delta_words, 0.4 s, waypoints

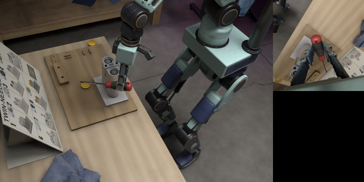R 28 874 760, -8 99 -12, -22 -13 -97, 31. Camera 1851, 7 77 64, 100 -9 0

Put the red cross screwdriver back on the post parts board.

R right 11 down 68 near 11 tipaway 12 ccw 25 tipleft 6 close 8
